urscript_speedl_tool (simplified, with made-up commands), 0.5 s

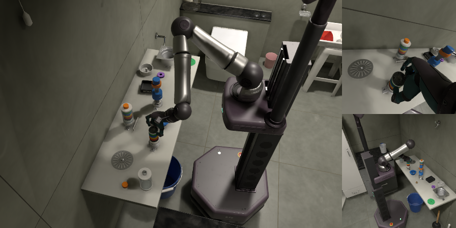R -90 1127 817, -25 95 -20, -63 0 78, 33, tips 15 13 110, 15 80 110, 6 43 71, -10 40 62, -22 40 55. Base. Camera 2070, 0 77 63, 100 0 0

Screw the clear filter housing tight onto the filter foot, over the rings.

speedl(in_tool([0.032, -0.015, -0.043, 0.06, -0.05, -0.16]), a=5)
rq_move(166)
set_thumb([0.000, 0.000, 0.000])
set_index([0.000, 0.000, 0.000])
set_middle([0.000, 0.000, 0.004])
set_ring([0.000, 0.000, 0.005])
set_little([0.000, 0.000, 0.005])
set_base([0.000, 0.000, 0.000])
